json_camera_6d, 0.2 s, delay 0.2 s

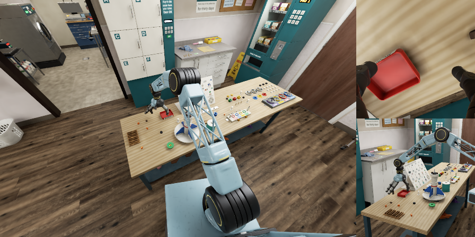R -181 -55 1141, -1 69 73, -99 -10 9, 129, tips 0 -78 176, 30 124 157, 0 74 178, -30 124 157. Base. Camera 876, 0 -68 -74
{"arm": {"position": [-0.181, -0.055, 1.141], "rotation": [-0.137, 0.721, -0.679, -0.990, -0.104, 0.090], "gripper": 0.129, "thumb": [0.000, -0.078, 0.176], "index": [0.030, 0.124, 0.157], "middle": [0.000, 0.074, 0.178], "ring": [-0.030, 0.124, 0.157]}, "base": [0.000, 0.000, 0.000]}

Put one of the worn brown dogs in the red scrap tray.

{"arm": {"position": [-0.265, -0.024, 1.136], "rotation": [-0.713, 0.513, -0.477, -0.701, -0.524, 0.484], "gripper": 0.103, "thumb": [0.000, -0.067, 0.176], "index": [0.030, 0.124, 0.157], "middle": [0.000, 0.057, 0.178], "ring": [-0.030, 0.124, 0.157]}, "base": [0.000, 0.000, -0.001]}
